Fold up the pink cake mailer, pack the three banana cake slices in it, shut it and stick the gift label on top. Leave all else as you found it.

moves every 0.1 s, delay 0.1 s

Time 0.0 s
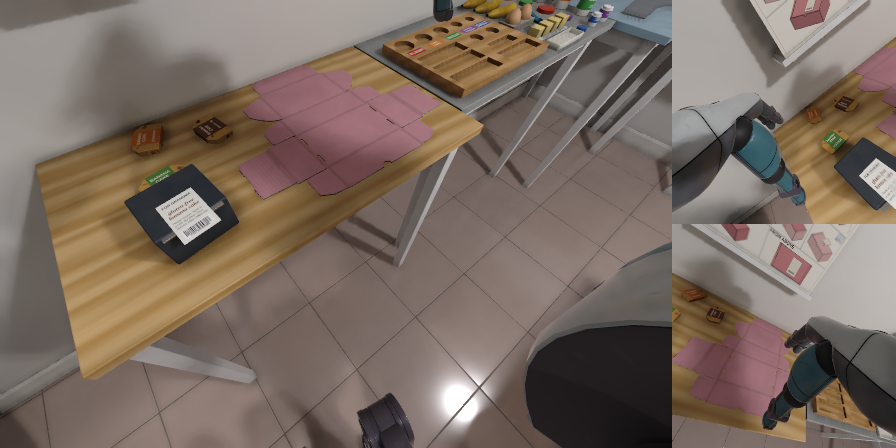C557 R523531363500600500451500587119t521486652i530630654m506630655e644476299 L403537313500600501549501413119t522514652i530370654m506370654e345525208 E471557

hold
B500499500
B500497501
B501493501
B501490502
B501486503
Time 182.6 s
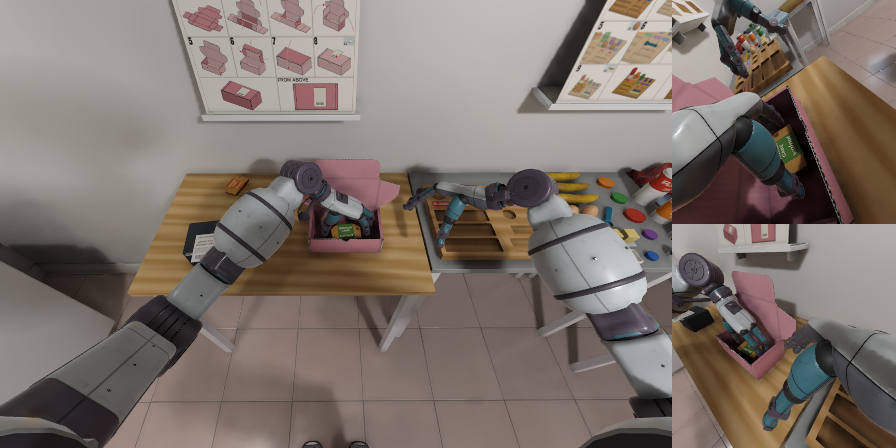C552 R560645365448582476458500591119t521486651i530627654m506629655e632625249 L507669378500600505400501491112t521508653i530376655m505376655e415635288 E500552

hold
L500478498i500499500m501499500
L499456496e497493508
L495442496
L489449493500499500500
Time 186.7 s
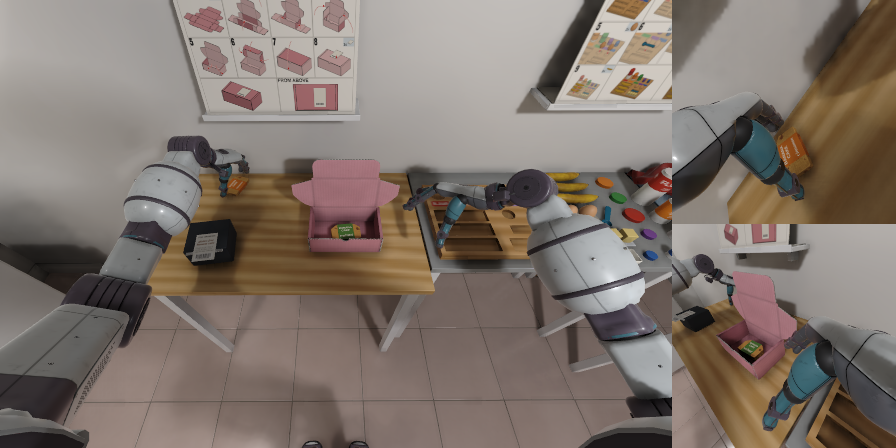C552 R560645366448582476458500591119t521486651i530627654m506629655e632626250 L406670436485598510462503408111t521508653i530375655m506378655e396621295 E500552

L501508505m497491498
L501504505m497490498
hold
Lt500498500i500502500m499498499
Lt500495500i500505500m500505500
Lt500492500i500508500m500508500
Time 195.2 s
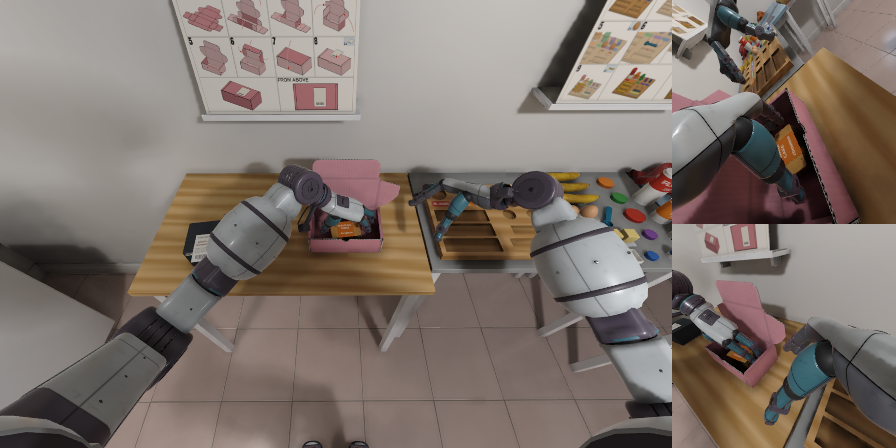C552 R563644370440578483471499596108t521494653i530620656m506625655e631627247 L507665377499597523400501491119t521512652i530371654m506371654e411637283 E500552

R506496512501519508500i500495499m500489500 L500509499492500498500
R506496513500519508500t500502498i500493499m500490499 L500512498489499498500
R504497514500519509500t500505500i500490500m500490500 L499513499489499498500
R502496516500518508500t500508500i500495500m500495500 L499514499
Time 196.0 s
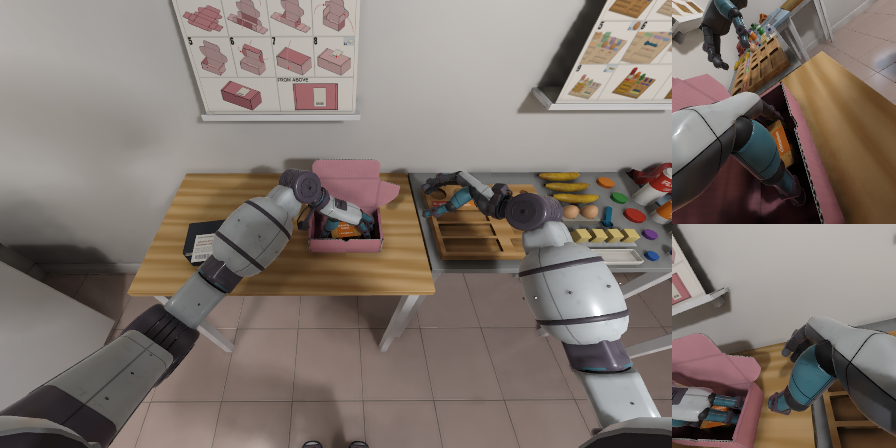C552 R565640383424562519523498597074t521509653i530604655m506604654e617639238 L507673376502600507401503490119t521514652i530371654m506370654e414637285 E500552

R476497513500519508500t500501500i500498500m500499500
R473498511500519508500t500505500i500496500m500498500
R472498510500519507500t500501500i500501500m500501500 Lt502498501m501499501
R470497510500518507500i500502500m500501500e431521500
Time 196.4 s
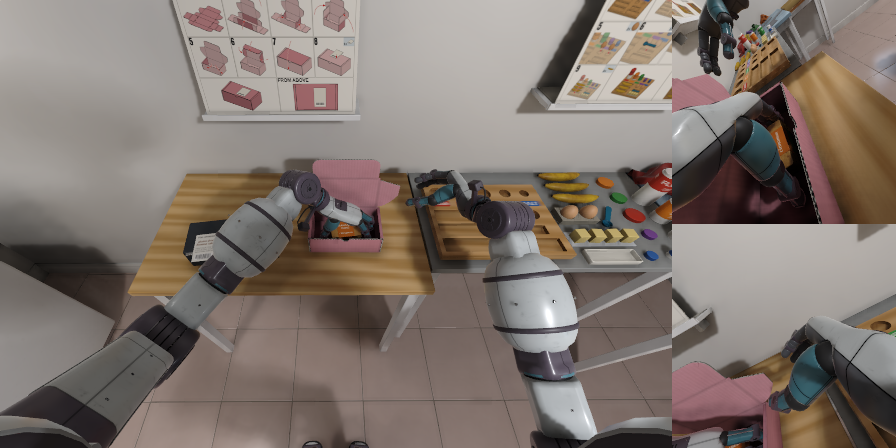C552 R556638389424553539547503588069t521512654i530601655m506602654e596651237 L507673377502600508401503489119t520515651i530371654m505371654e414637285 E500552

R470496510500515506500e447513502
R479497507500509504500e472506502 Lt503498501m501498501
R491499504500504501500e490502501
R500500502
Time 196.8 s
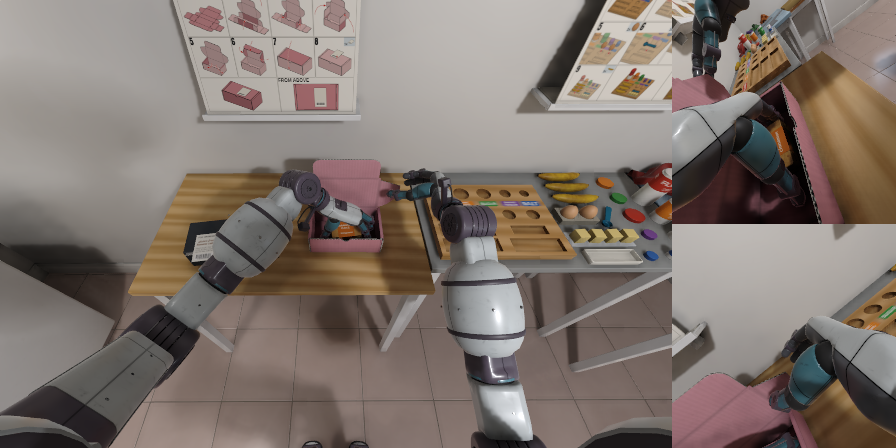C552 R546636393429547553563508577070t521513654i530603655m506603654e576656238 L508673377502600508401503489119t521514652i530371654m506370654e415637285 E500552

hold
Lt503498501
hold
R500500502
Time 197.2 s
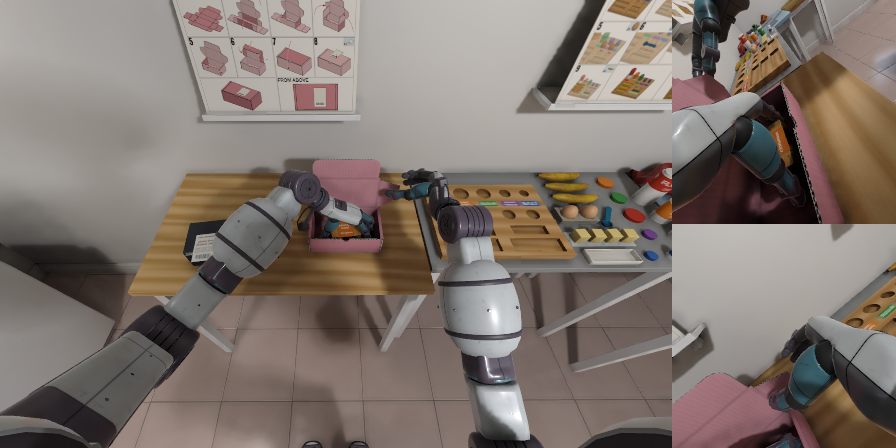C552 R546636393430547554564507576070t521513654i530603655m506603654e575656238 L507673377502600508401503489119t521514652i530371654m506370654e414637285 E500552

R500500503
Lm500498501
hold
Lm500497501
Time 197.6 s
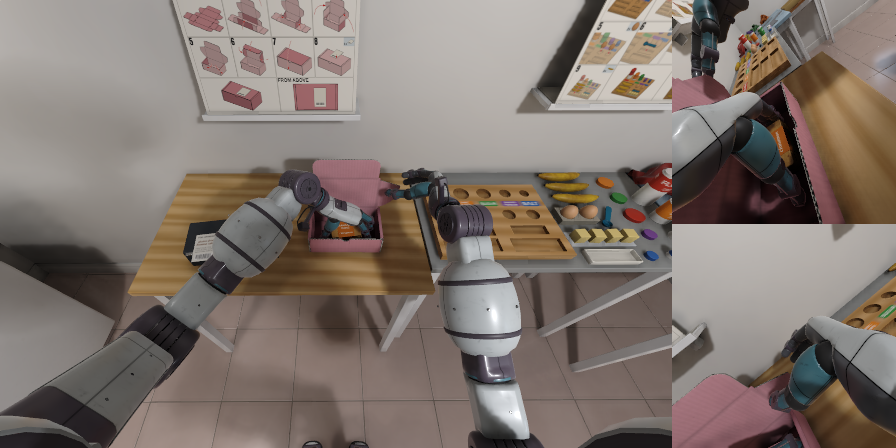C552 R546636393430547554564507576070t521513654i530603655m506603654e575656238 L507673377503600508401503490119t521514652i530371654m506370655e414637285 E500552

hold
R495500500e502500498 Lt503498501m500497500
R487500496e507499496
R484500488e508500489
R488500479e504502480
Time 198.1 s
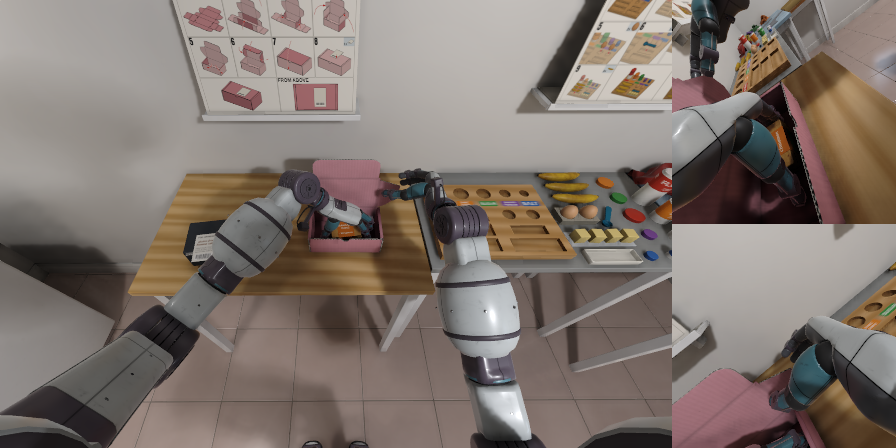C552 R542636392430547554564507576070t521513654i530603655m506603654e576656237 L507673377503600508401503490119t521514652i530371654m506370655e414637285 E500552

R491500474e505501475
R491499473e512499475
R487499475e511499478 Lt503498501m500497500
R483502477m500498500e500501479
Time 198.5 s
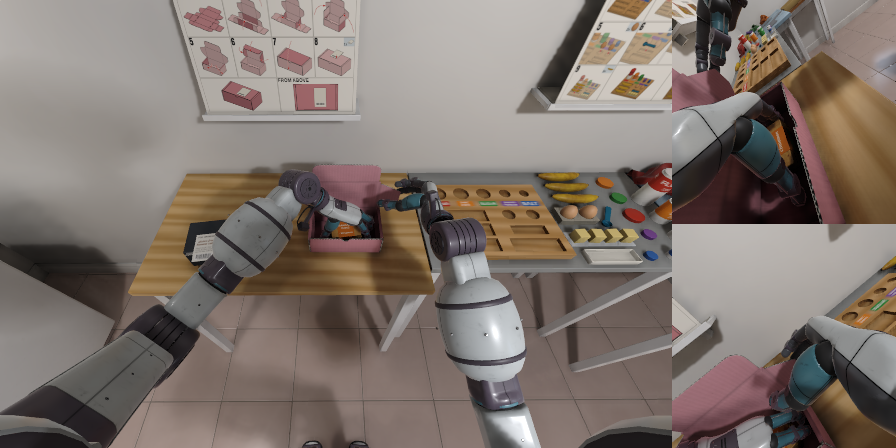C552 R538635381430547555564507576071t521513654i530603655m506605655e579657229 L507673377502600508401503490119t521514652i530371654m506370655e414637285 E500552

R478501483e494502485 Lm500496499
R473500490m500496500e497501495
R469499497e496501503
R468499503i500498500m500497500e493501510 Lt504497501
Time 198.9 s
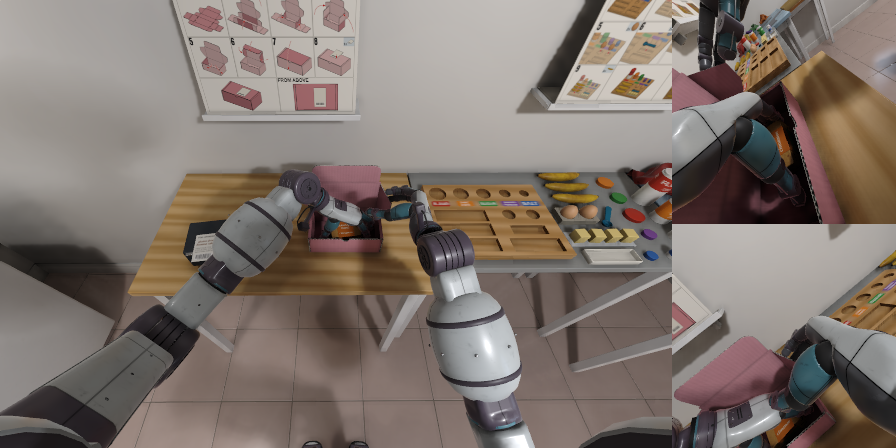C552 R530635374430547555565507576071t521513654i530606654m506603655e578657223 L507673377502600508401503490119t521514652i530371654m506369654e414637285 E500552

R469499509m500499500e496500517
R470500515i501493500m500501500e503499524
R475501521e509497531 Lm500498501
R480502525i501497500e507497532
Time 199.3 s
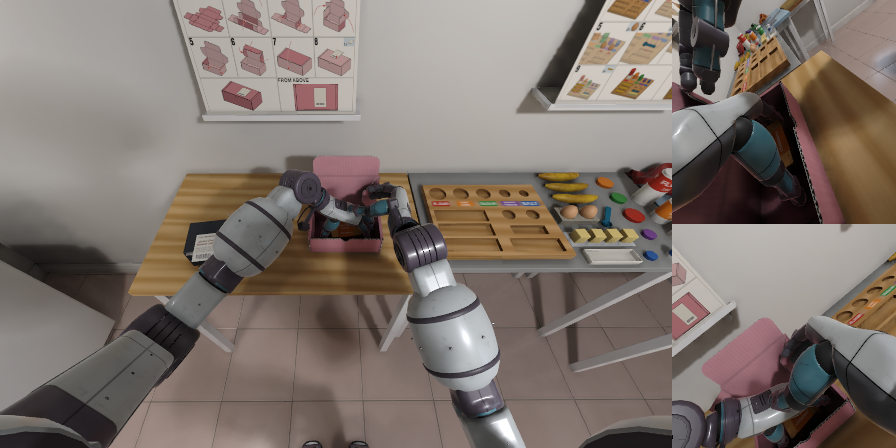C552 R518634378430546555565507576069t521513654i530603654m506602655e576657229 L507674377502600508401503490119t521514652i530370654m506368654e414637285 E500552

R487502521e501498524
R494501512 Lm501499501
Ri500501501 Lm500500501
R500501501i500502500 Lm500500501
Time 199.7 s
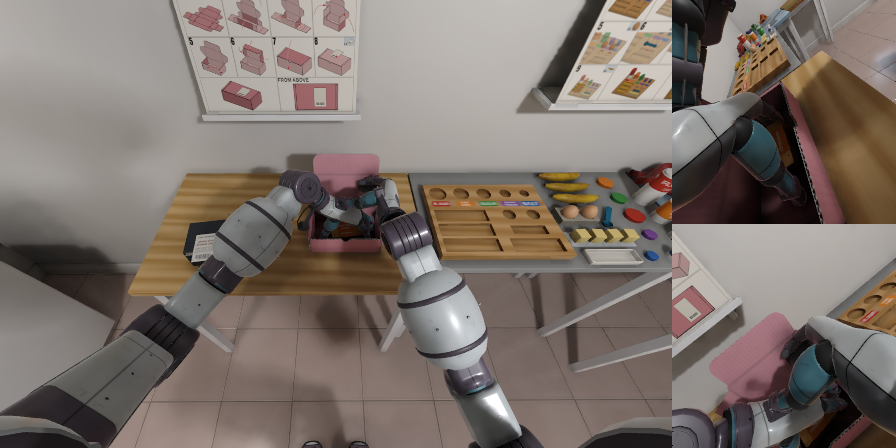C552 R513635384430547554564507576069t521513654i530601654m506603655e577656238 L507673377502600508401503490119t522514652i530370654m506368654e414637285 E500552

hold
Ri499502500
R505501494m500501500
R514501479e505501475 Lt503496501m500500501
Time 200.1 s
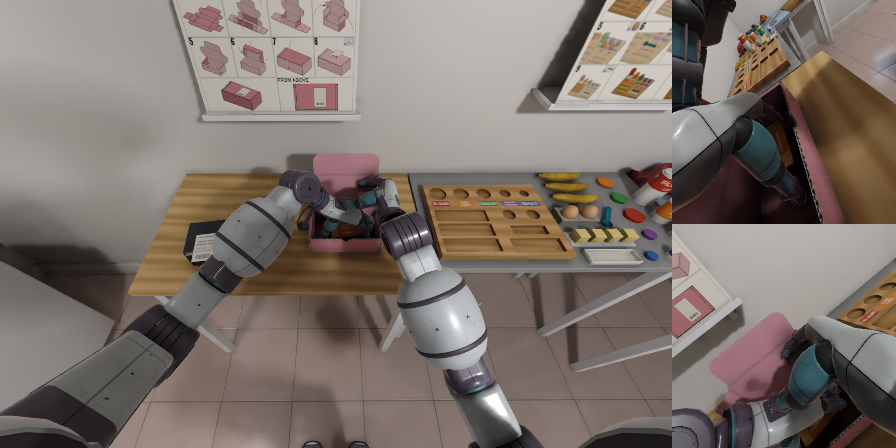C552 R513635384430546554564507576069t521513654i530602655m506603655e577656238 L507673377502600508401503490119t522514652i530370654m506369655e414637285 E500552

R525502470
R534504472i499504500 Lm500501501
R540506483 Lt503496501m500502500
R545506496i498507500 Lt504496501m501502500
